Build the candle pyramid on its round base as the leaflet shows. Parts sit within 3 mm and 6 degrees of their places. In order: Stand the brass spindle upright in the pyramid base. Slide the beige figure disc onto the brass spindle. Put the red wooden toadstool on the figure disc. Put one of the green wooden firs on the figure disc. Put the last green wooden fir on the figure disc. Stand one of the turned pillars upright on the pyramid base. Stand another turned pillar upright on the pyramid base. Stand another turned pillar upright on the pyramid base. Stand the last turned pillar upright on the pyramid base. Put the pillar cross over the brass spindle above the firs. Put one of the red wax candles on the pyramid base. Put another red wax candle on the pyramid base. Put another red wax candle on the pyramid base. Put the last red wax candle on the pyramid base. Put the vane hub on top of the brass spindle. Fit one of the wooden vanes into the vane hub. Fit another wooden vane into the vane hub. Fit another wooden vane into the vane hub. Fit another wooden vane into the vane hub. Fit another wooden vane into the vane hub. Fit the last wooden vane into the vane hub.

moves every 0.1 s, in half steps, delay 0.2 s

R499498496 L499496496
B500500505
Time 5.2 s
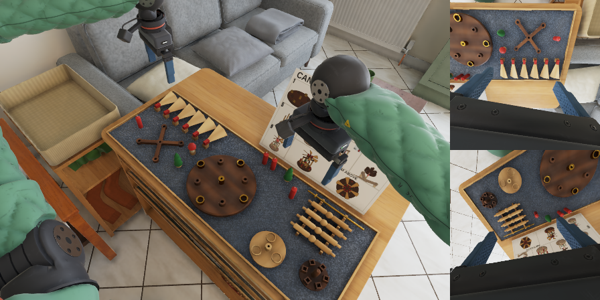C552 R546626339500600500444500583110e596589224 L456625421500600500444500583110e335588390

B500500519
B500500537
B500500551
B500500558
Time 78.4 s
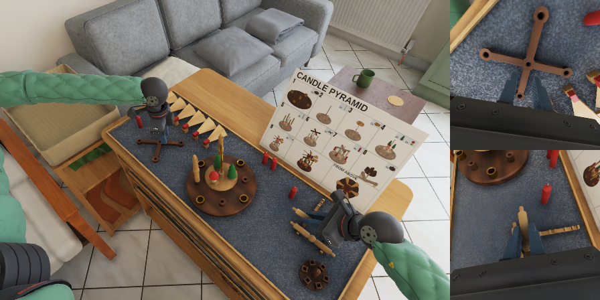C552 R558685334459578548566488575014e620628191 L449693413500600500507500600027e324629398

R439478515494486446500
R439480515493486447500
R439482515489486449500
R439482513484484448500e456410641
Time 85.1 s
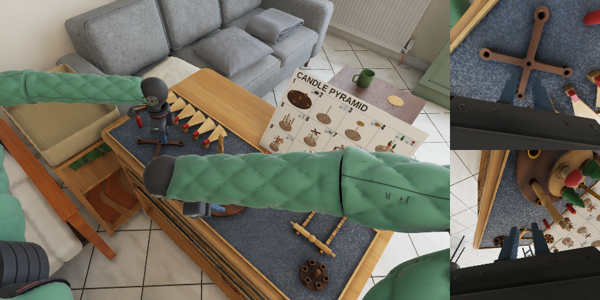C552 R503663331547586518506477597024e581565263 L449693413500600500507500600027e324628398

R564490460516514535500
R570492465516514537500e590580354
R572498470514514537500e577586355
R576504475513516540500e570600353
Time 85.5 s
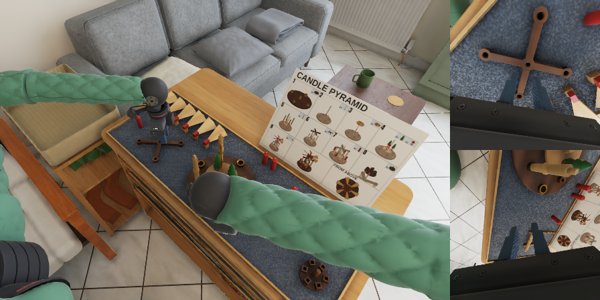C552 R517661322526593526523467592024e603579232 L449693413500600500507500600027e324628398

R579510482511516541500e555604363
R587520492511516545500e544616365 L499498498
R589530502510516550500e531614379
R588542511509518550500e519606405
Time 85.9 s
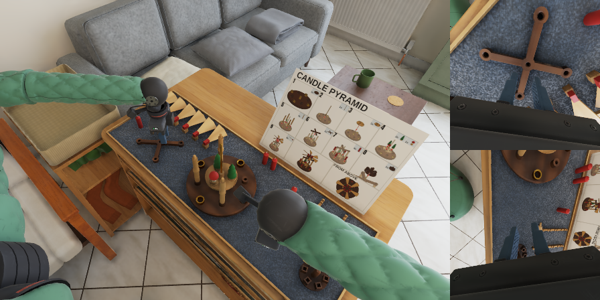C552 R531662318503594533542468585024e613595207 L449693413500600500507500600027e324628398

R583552520505518552500e512592431
R570560527502516549500
R561568530500514545500
R541568523501508532500
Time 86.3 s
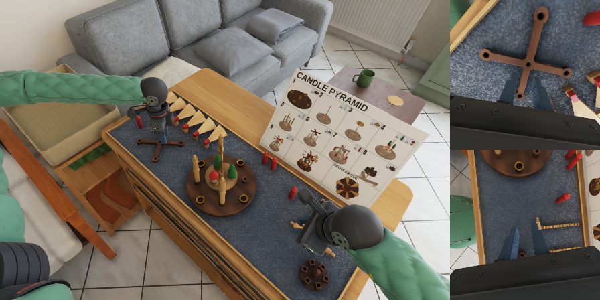C552 R552673322470586540563486576024e618621183 L449693413500600500507500600027e324628398

R524560512502504516500
R508542503500502506500e504522511
R502526499e502506512
R499510498
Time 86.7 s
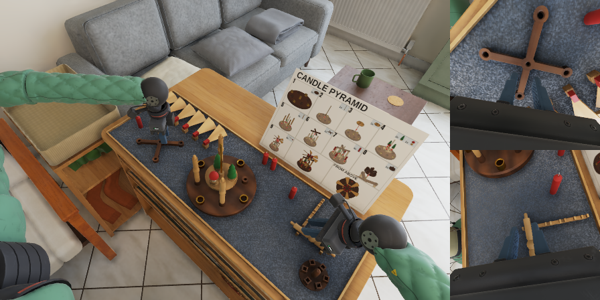C552 R560686326456579542569499573024e619630182 L449693413500600500507500600027e324628398

hold
hold
hold
R499498498
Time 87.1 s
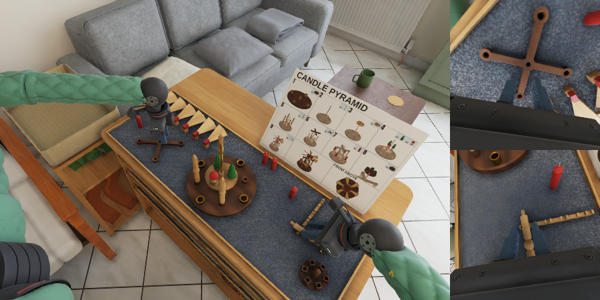C552 R560690326455579542569500572024e619630182 L449693413500600500507500600027e324628398

hold
R497498499
hold
hold
R499498498
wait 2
R499512498
R499526498
